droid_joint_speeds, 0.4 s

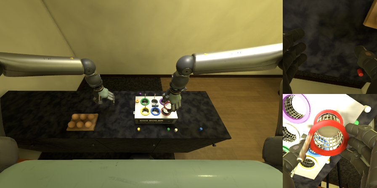R joints 109 37 -117 119 -70 6 -44, 454 -178 1081, 0 -1 -100, -84 -54 0, 60, tips 0 -41 145, 23 32 147, 0 36 147, -23 25 147. L joints 106 42 -126 104 -63 6 70, 513 262 1031, -1 0 -100, -18 98 0, 78, tips 0 49 145, 23 -47 147, 0 -46 147, -23 -46 147. Torso joints 888. Base. Head 0 52. Camera 131 0 1612, 62 0 -79, 0 -100 0

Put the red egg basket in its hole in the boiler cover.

[-0.19, -0.05, -0.08, -0.07, 0.12, -0.21, -0.23, 0.64, 0.000, 0.000, 0.000, 0.000, 0.000, 0.000, 0.000, 0.000, 0.000, 0.000, 0.000, 0.000, 0.00, 0.00, 0.00, 0.00, 0.00, 0.00, 0.00, 0.39, 0.000, 0.000, 0.000, 0.000, 0.000, 0.000, 0.000, 0.000, 0.000, 0.000, 0.000, 0.000, 0.000, 0.000, 0.000, 0.000, 0.00, 0.00]
